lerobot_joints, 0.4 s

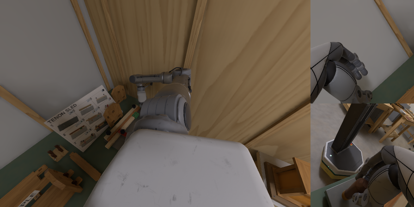R joints -25 72 10 91 106 -93 -119, 242 -646 940, 0 -2 -100, -27 96 -2, 25, tips 15 28 134, 26 68 135, 7 70 136, -12 47 60. L joints 44 48 -40 118 38 -55 35, 692 117 1202, 33 -23 -91, -75 52 -41, 32, tips 15 -27 134, 25 -75 135, 7 -74 135, -11 -75 131. Torso joints 890. Base. Head -81 46. Camera 66 -82 1590, 11 -69 -72, -99 -16 0
{"right_j1.pos": -25.4, "right_j2.pos": 71.6, "right_j3.pos": 9.9, "right_j4.pos": 90.5, "right_j5.pos": 106.2, "right_j6.pos": -92.6, "right_j7.pos": -119.3, "right_grip.pos": 24, "right_thumb_x.pos": 14.9, "right_thumb_y.pos": 28.2, "right_thumb_z.pos": 134.0, "right_index_x.pos": 26.2, "right_index_y.pos": 68.3, "right_index_z.pos": 135.1, "right_middle_x.pos": 6.7, "right_middle_y.pos": 69.7, "right_middle_z.pos": 135.5, "right_ring_x.pos": -11.5, "right_ring_y.pos": 46.9, "right_ring_z.pos": 60.2, "left_j1.pos": 44.3, "left_j2.pos": 48.1, "left_j3.pos": -40.0, "left_j4.pos": 117.6, "left_j5.pos": 37.9, "left_j6.pos": -55.0, "left_j7.pos": 34.8, "left_grip.pos": 31, "left_thumb_x.pos": 14.6, "left_thumb_y.pos": -26.7, "left_thumb_z.pos": 134.3, "left_index_x.pos": 24.6, "left_index_y.pos": -74.8, "left_index_z.pos": 135.1, "left_middle_x.pos": 6.8, "left_middle_y.pos": -74.3, "left_middle_z.pos": 135.0, "left_ring_x.pos": -11.4, "left_ring_y.pos": -75.2, "left_ring_z.pos": 131.1, "t1.pos": 890.2, "forward.pos": 0.0, "left.pos": 0.0, "turn_left.pos": 0.0, "pan.pos": -81.1, "tilt.pos": 45.8}

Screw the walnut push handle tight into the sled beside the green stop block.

{"right_j1.pos": -25.1, "right_j2.pos": 71.3, "right_j3.pos": 9.4, "right_j4.pos": 90.2, "right_j5.pos": 105.8, "right_j6.pos": -92.5, "right_j7.pos": -119.6, "right_grip.pos": 10, "right_thumb_x.pos": 12.9, "right_thumb_y.pos": 42.1, "right_thumb_z.pos": 131.0, "right_index_x.pos": 25.3, "right_index_y.pos": 62.7, "right_index_z.pos": 133.4, "right_middle_x.pos": 6.0, "right_middle_y.pos": 62.0, "right_middle_z.pos": 132.8, "right_ring_x.pos": -11.6, "right_ring_y.pos": 46.9, "right_ring_z.pos": 60.2, "left_j1.pos": 44.3, "left_j2.pos": 48.1, "left_j3.pos": -40.0, "left_j4.pos": 117.7, "left_j5.pos": 37.9, "left_j6.pos": -55.0, "left_j7.pos": 34.8, "left_grip.pos": 30, "left_thumb_x.pos": 14.9, "left_thumb_y.pos": -27.2, "left_thumb_z.pos": 134.3, "left_index_x.pos": 24.6, "left_index_y.pos": -74.8, "left_index_z.pos": 135.1, "left_middle_x.pos": 6.9, "left_middle_y.pos": -74.3, "left_middle_z.pos": 135.0, "left_ring_x.pos": -11.4, "left_ring_y.pos": -75.2, "left_ring_z.pos": 131.1, "t1.pos": 890.2, "forward.pos": 0.0, "left.pos": 0.1, "turn_left.pos": 0.0, "pan.pos": -81.0, "tilt.pos": 45.9}
